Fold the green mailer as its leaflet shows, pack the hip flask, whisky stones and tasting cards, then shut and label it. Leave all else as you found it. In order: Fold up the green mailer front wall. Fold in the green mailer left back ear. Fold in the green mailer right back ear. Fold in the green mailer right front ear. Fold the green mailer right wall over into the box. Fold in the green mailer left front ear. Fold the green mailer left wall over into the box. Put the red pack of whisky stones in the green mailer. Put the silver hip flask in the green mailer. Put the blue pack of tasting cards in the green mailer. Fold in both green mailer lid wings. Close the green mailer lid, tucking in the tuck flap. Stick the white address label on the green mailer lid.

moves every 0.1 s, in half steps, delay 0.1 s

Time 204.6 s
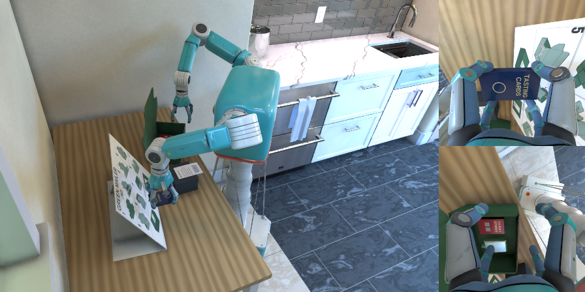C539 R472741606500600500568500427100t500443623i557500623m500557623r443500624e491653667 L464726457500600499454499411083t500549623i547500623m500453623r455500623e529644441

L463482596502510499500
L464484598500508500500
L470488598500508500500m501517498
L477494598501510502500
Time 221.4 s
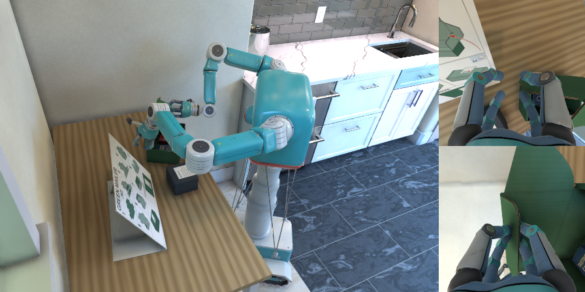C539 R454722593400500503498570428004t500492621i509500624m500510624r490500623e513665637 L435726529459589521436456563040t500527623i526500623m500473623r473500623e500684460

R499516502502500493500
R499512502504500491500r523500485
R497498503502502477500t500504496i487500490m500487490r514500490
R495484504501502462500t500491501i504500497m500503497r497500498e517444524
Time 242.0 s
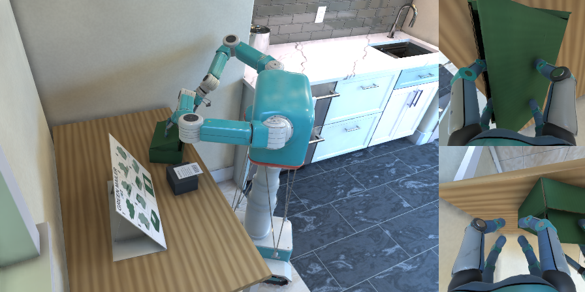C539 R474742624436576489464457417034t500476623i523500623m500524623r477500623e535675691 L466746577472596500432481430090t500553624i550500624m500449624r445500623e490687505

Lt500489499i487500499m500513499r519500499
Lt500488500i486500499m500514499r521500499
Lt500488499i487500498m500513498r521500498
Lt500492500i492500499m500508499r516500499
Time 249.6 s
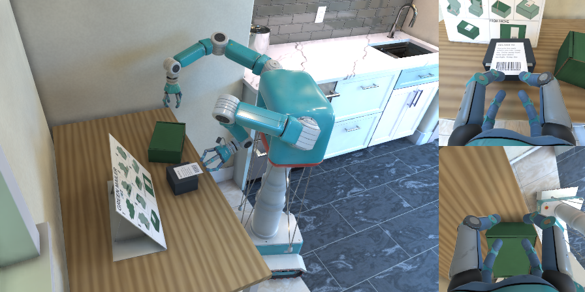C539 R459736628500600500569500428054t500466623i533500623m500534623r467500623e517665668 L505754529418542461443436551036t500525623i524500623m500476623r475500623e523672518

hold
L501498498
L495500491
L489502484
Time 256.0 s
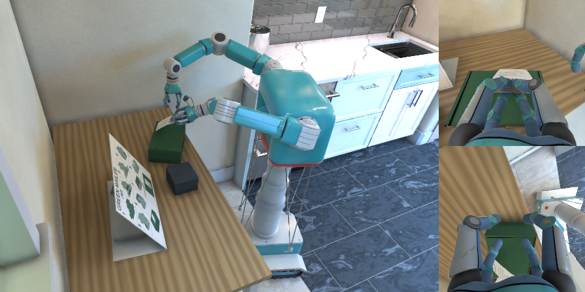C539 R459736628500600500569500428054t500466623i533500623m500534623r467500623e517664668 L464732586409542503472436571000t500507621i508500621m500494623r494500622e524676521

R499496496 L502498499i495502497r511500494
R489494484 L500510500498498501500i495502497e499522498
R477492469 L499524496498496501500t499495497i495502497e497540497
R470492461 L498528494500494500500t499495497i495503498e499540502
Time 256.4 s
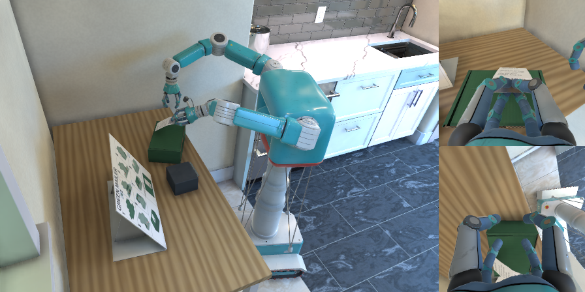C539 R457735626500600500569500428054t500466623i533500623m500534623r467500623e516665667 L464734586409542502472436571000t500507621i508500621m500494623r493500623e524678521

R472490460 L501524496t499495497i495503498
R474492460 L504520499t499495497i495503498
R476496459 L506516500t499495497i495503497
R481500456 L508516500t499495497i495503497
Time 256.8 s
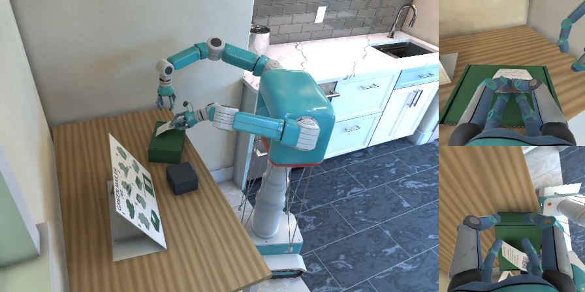C539 R450734616500600500569500428054t500466623i533500623m500534623r467500623e510668654 L464740585409542500470436571000t500508621i508500621m500494623r493500623e524685522

R487504454500502500500 L510516499t499495497i495503497
R492508452 L511516501t499495497i495503498
R497512453 L511516501t499495497i495503498e500528500
R501514454 L508516500t499495497i495503498e499532498
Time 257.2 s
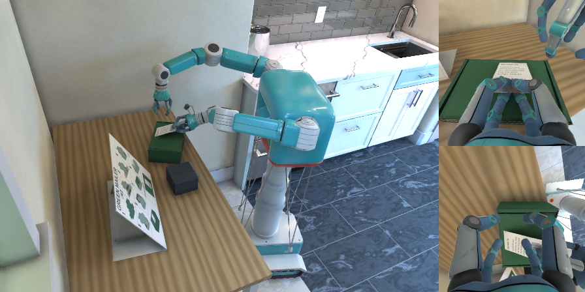C539 R447736606500600500569500427054t500466623i533500623m500534623r467500623e508671644 L465744585409542500470436571000t500508621i508500621m500494623r493500623e524688522

R504516455 L508516498t499494497i495503498e500526494
R506516455 L508516500t499494497i496503498e501522498
R508516456 L506514500t499494497i496503498e502516506
R507518454 L504508501t499494497i496503498
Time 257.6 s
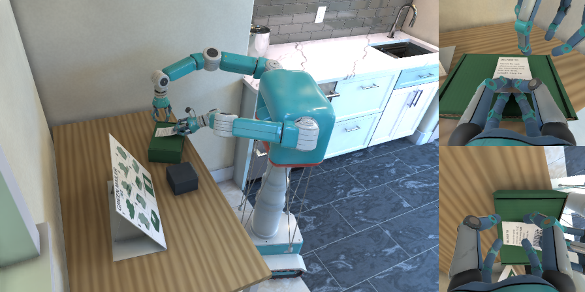C539 R448740596500600500569500427054t500466623i533500623m500534623r467500623e507674637 L467748585409542500470436571000t500507621i508500622m500494623r493500623e524693521

R506516455 Lt499494496i496503497
R507516454 Lt499494496i496503498
R509514458e500512463 Lt499494496i496503498
R505508474e500506473 Lt499494497i496503498
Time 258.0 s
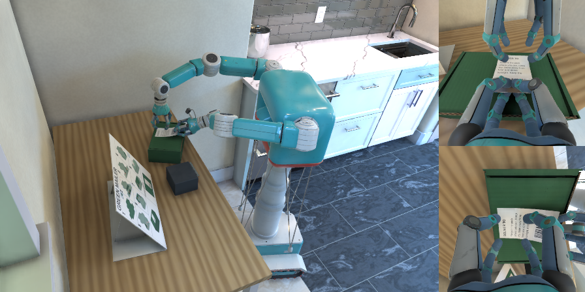C539 R449745587500600500569500427054t500466623i533500623m500534623r467500623e507678628 L467749585409542500470436571000t500507621i508500621m500494623r493500623e524693521

Lt499494497i496503498
R502498499 Lt499494497i496503498
Lt499494496i496503498
R502500501 Lt499494496i496503498
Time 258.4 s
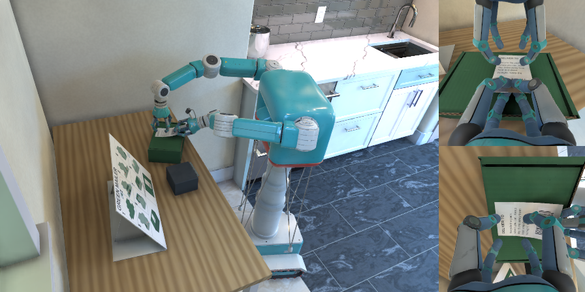C539 R449745586500600500569500427054t500466623i533500623m500534623r467500623e507678627 L467749585409542500470436571000t500507621i508500621m500494623r493500623e524693521

R502514501 L506496498t499494496i496503498
R504528501 L508496500t499494496i496504498
R504530499 L506498500t499494496i496504498
R504522499 Lt499494496i496504498
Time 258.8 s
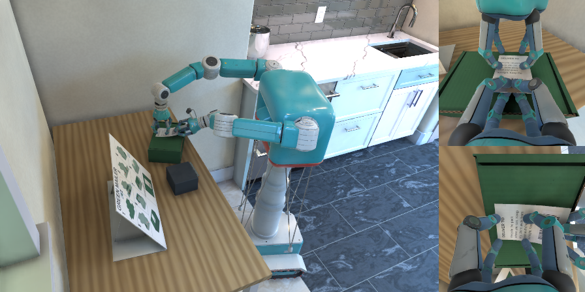C539 R449750586500600500569500427054t500466623i533500623m500534623r467500623e507680627 L467749585409542500470436571000t500507621i508500621m500494623r493500623e524693521

R502516499 Lt499494496i496504498
R502516501 Lt499493496i494504497m500514492r512500493
R502516501 Lt499492495i492504496m500515490r514500491
Rr499500501 Lt499491494i490504495m500517489r516500490
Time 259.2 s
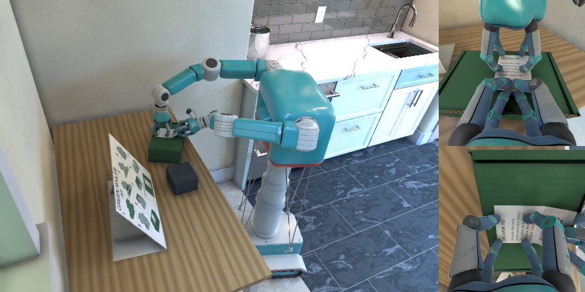C539 R449751586499600500569500427054t500467622i534500623m500534623r467500622e507682627 L467749585409543500470436571001t500508621i509500622m500494623r493500623e524693521

Rt500499501 Lt499491494i491504495
Lt499491494i491504495
Lt499493496i493503496m500513492r512500493
L504490501t500498499i498501499m500505498r504500498
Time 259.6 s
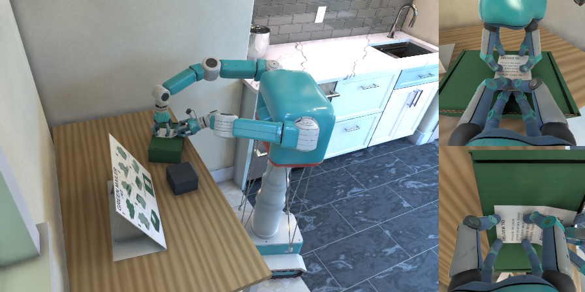C539 R449751586499600500569501427054t500467623i534500623m500534623r467500623e507682627 L467749585410543500470436571000t500507621i508500622m500494623r493500623e524693521

L504488501t500501500i501500500m500499500r499500500
L507486502t500502500i502500500m500498500r498500500
Rt500498501 L510488499t500503500i503500500m500497499r497500500
Ri501500501r498500502 L514488498t500504500i504500500m500497499r497500499
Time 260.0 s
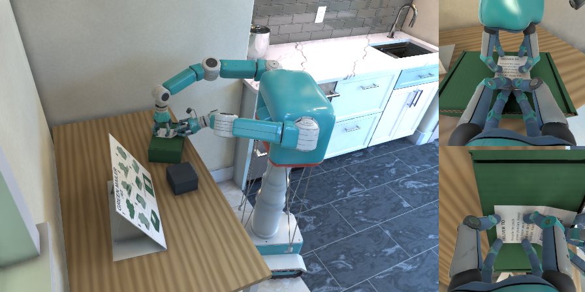C539 R449751586499600500569501427053t500467623i534500623m500534623r467500623e507682627 L468748585409542500470436571007t500510621i510500622m500490625r489500624e524692521

L516490499t500508501i508500501m500489498r490500499
L523492502t500507501i508500501m500489497r490500498
Rr496500502 L534492501t500506501m500490497r491500498
Rt500497502 L544492502500500500500t500503501m500493498r495500497
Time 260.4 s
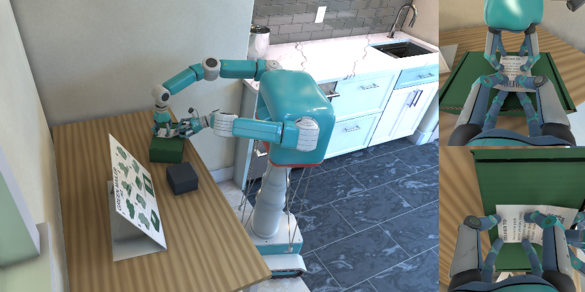C539 R450751585499600500569501427054t500467623i536500623m500534623r471500623e507682627 L471747584409542499470436571025t500518622i518500623m500479622r476500625e524691520

Rt500497501i497500500r493500502 L550496494t500502501m500499501r500500497
Rr493500501 L543494469m500502502r502500497
Rt500496501r492500501 L521488436m500503502r501500499
Rt500496501 L503484418r503500500
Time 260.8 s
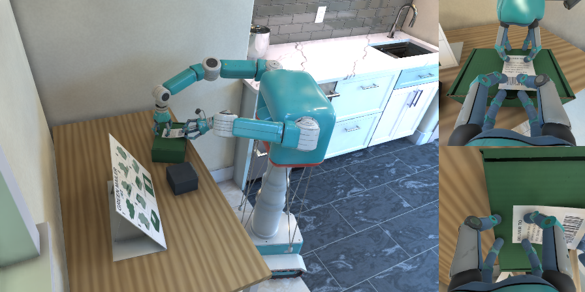C539 R449751586499600500569501427053t500468623i534500623m500534623r469500623e507682627 L479746577409542499470436571028t500520623i519500623m500478623r477500622e522689514

Rt500495501r492500501 L498484415m500502500r503500501
L496484416
Ri498500500r492500501 L496484422
L498490451r501500501
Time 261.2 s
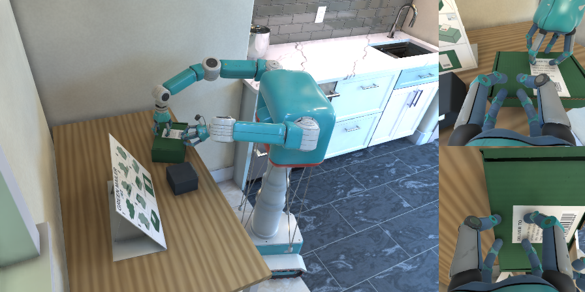C539 R449751586499600501569501427053t500468623i534500623m500534623r467500623e507682627 L479743561409542500470436571026t500520623i519500623m500480623r479500623e520684502

Rt500494502r493500502
hold
hold
Rt500494501
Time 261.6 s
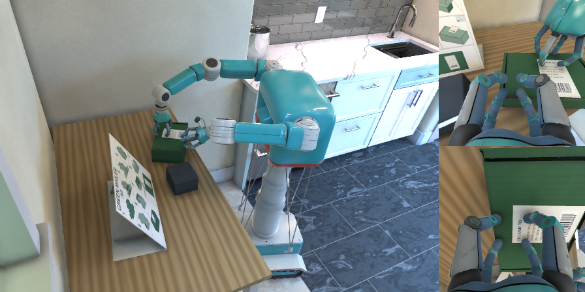C539 R449751585499600500569501427053t500468623i534500623m500534623r466500623e507682627 L479742557409542500470436571026t500520623i519500623m500480623r480500623e520682496

Rt500493501
L496500501
L494500502
hold
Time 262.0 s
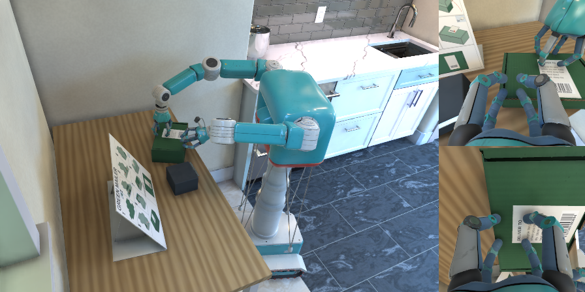C539 R449751585498600500569501427054t500466623i533500623m500534623r466500623e507682627 L478742557409542499470436571026t500520623i519500623m500480623r480500623e520683496

L498500501
hold
Rt500494501
R505512503
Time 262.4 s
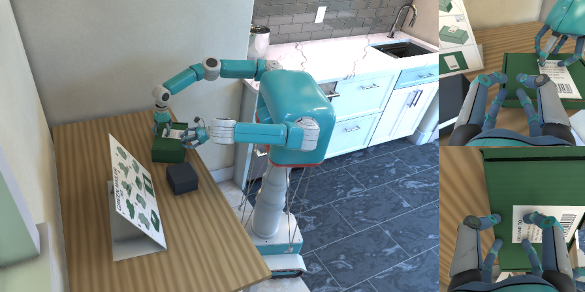C539 R449751585498600500569501427054t500466623i533500623m500534623r466500623e507682627 L478742557409542500470436571026t500520623i519500623m500480623r480500623e520683496

R511502501
R519492501
R529486500499498498500i501500500
R534482501499498498500t500503500r499500500e501470525 L502496499e500498500
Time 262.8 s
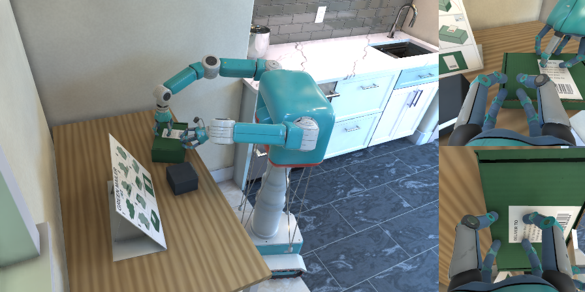C539 R452751586499600500569501427060t500461624i533500623m500534623r461500624e507680630 L478743557409542500470436571026t500520623i519500623m500480623r480500623e520683496

R540486501t500505499r504500499 Le500500500
R538498501t500505499r505500499
R525508501r505500499
R513514500
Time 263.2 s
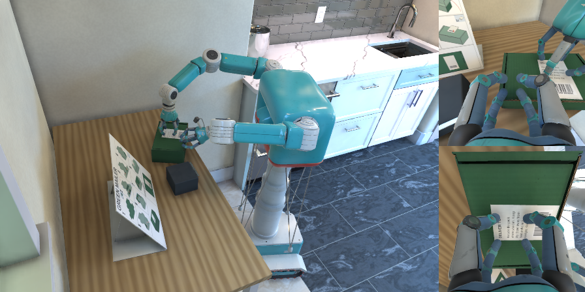C539 R459750586500600500569500428055t500465623i533500623m500534623r464500624e507674635 L478743557409542500470436571026t500520623i519500623m500480623r480500623e520683496

R506516500
hold
R504492501
R511482501
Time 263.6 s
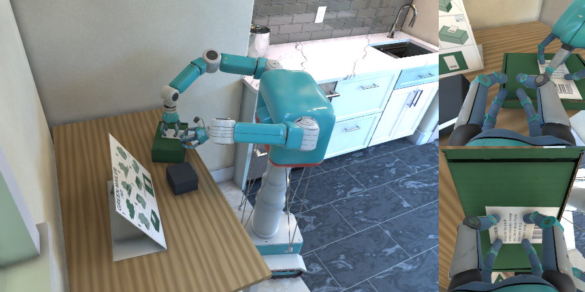C539 R460752585499600500569500428055t500466623i533500623m500534623r466500623e507675636 L478742557409542500470436571026t500520623i519500623m500480623r480500623e520683496

R527480500
R537490500
R531504499
R517512501
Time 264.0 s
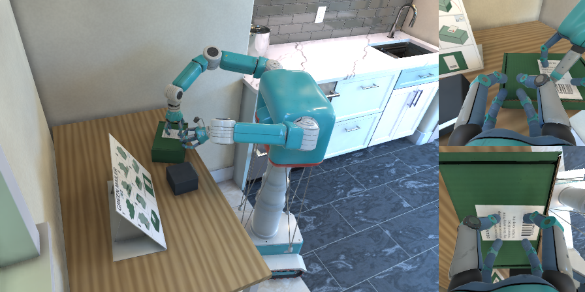C539 R466750585500600500569500428054t500466623i533500623m500534623r466500623e507672640 L478743557409542500470436571026t500520623i519500623m500480623r480500623e520683496

R508518500
R504504501
R502474501
R503448510e504468507
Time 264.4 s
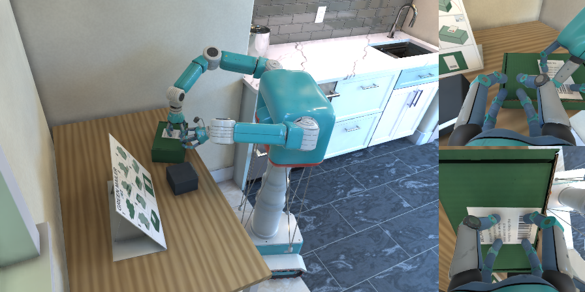C539 R467750586500600500569500428054t500466623i533500623m500534623r466500623e507672640 L478743557409542500470436571026t500520623i519500623m500480623r480500623e520683496

R505436530
R508442556
R508456579
R508464593
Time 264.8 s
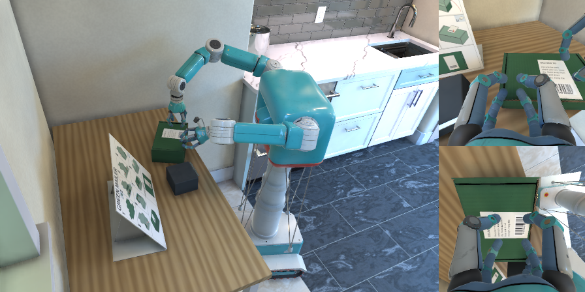C539 R468740594500600500569500428054t500466623i533500623m500534623r466500623e510666647 L478743557409542500470436571026t500520623i519500623m500480623r480500623e520683496

R511468597e531472578
R511468597
R511468595
R509474583
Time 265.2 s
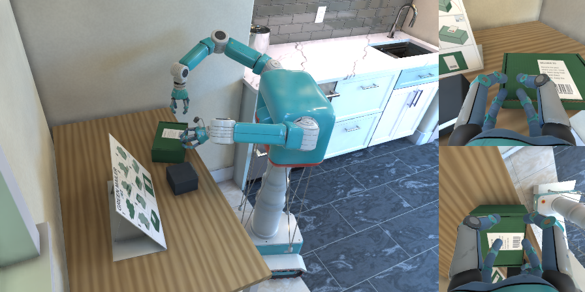C539 R470733614500600500569500428054t500466623i533500623m500534623r466500623e516660664 L478743557409542500470436571026t500520623i519500623m500480623r480500623e520683496

R507484544
hold
hold
R502498499
